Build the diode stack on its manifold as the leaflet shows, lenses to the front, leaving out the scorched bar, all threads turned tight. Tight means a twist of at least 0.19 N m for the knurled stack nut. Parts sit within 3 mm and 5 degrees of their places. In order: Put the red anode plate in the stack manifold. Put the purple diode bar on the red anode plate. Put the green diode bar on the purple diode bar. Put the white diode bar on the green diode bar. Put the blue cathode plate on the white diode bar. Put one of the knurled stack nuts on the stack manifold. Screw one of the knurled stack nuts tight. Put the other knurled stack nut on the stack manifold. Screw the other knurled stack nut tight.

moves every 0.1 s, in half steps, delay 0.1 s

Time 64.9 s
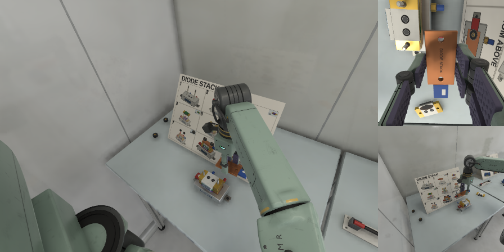C542 R518623338500600500561500579037e525576249

R488494508
hold
hold
hold
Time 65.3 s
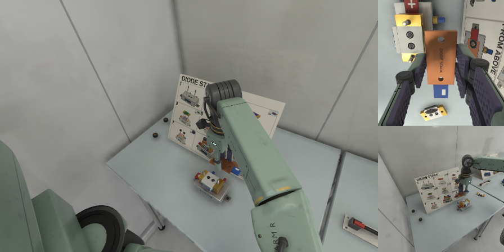C542 R514622340500600500563500578037e524575251

R489502490
R474504482
R465504476
R460504474
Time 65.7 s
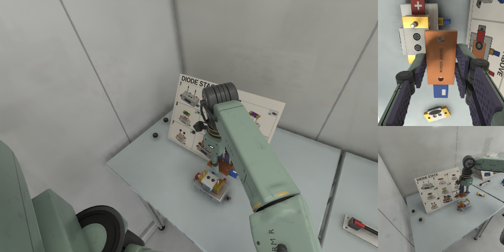C542 R511622337501600500563500578037e524575250

R467508476
R474510480
R484510488
R492508494
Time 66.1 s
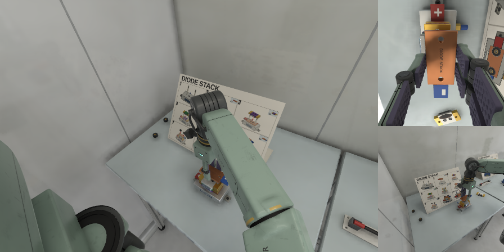C542 R505624333501600500563500578037e523575245

R498504499
hold
hold
R500500500
R500504500
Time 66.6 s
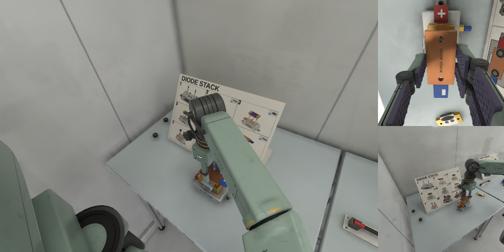C542 R504625332500600500563500578037e523575245

R500508500
R500510500
R498510501
R500510500
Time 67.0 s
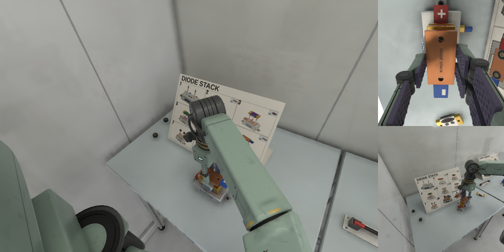C542 R504627332500600500563500578037e523576245

R500510500
R500512500
R500512500
R500510500
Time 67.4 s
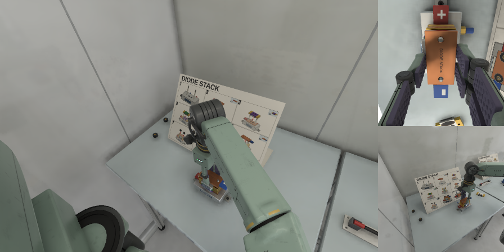C542 R504630332500600500563500578037e523577245

R500508500
R500506500
hold
R500498500
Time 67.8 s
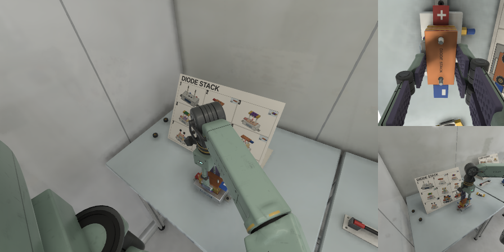C542 R504631332500600500563500578037e524578245

hold
hold
hold
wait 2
R500500500500500500510
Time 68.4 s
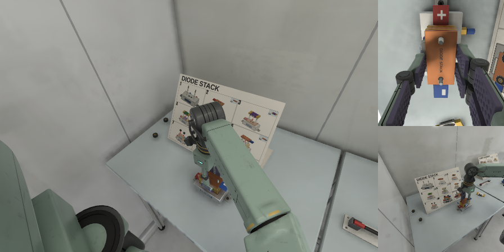C542 R504631332500600500563500578037e524578245

hold
hold
hold
hold
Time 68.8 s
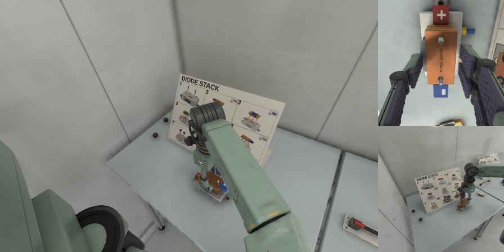C542 R504631332500600500563500578047e524578245

hold
R497482503500498500491
R489466511500496500500
R462466537500488500500e516494552
R436482563500480500500e531508593
